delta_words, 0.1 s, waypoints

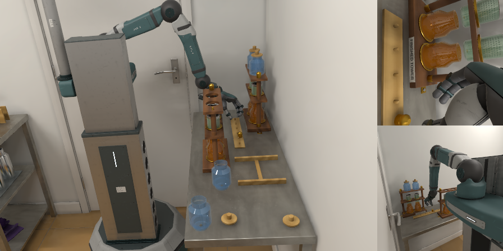R 168 735 1601, 28 85 -44, 85 0 53, 37, tips 15 21 124, 24 73 125, 7 73 125. Base. Camera 847, -4 43 90, 100 9 0

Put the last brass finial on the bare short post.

R right 17 down 49 near 35 cw 3 open 1t500500499i501501500m500500500 B501500500
